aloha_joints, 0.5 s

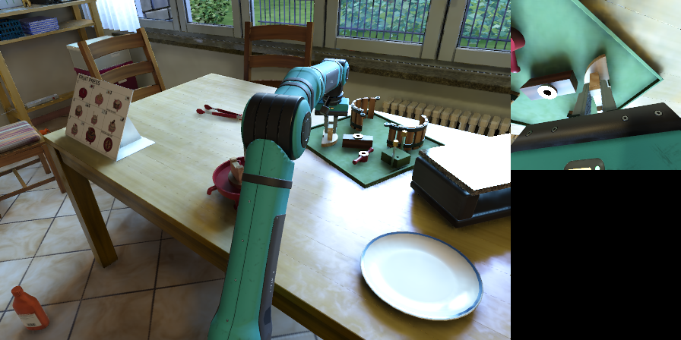R joints -34 29 72 2 69 -9, 818 519 848, 12 12 -99, -68 73 0, 17. Camera -28 -317 1431, 44 72 -54, 83 -56 -6
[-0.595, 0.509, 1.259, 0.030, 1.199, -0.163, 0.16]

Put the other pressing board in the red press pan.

[-0.631, 0.334, 1.430, 0.053, 1.209, -0.305, 0.07]
